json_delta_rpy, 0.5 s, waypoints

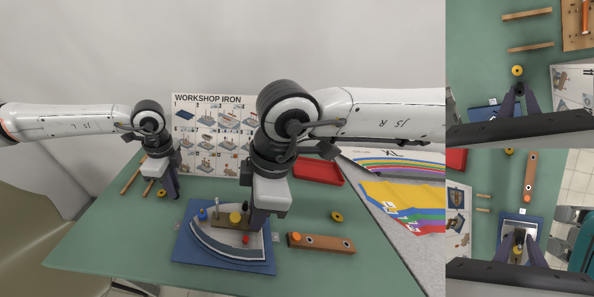R 334 -44 107, 0 0 -100, -100 -1 0, 36. L 423 202 37, 0 0 -100, 100 1 0, 23. Base. Camera 155 10 444, 77 9 -63, 12 -99 0

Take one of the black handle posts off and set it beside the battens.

{"right": {"position": {"x": 0.0, "y": 0.6, "z": 0.6}, "rotation": {"roll": 0.0, "pitch": 0.1, "yaw": 0.0}, "grip": 0.00}, "left": {"position": {"x": 0.0, "y": 0.0, "z": -1.0}, "grip": 0.28}}
